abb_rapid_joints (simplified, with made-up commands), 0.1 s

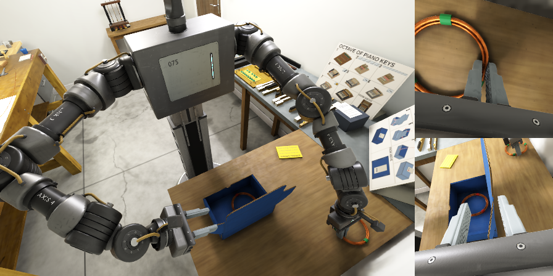R joints 90 50 -110 97 -20 35 -116, 549 -168 1085, 0 87 -50, 100 -2 -2, 41. L joints 75 8 -127 30 -40 14 -51, 730 258 836, 30 -1 -95, -1 -100 0, 8. Torso joints 841. Base. Camera 752 -210 1632, -64 24 -73, 44 89 -10
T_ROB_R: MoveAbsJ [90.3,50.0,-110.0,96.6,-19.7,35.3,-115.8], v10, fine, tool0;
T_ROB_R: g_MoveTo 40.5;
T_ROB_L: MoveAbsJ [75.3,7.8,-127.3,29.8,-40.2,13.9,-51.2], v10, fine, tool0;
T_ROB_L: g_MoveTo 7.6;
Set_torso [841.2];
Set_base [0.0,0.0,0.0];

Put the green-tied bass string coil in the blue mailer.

T_ROB_L: MoveAbsJ [75.8,8.2,-127.0,30.9,-40.5,13.4,-51.1], v50, fine, tool0;
T_ROB_L: g_MoveTo 0.0;
Set_base [-0.1,0.0,0.0];
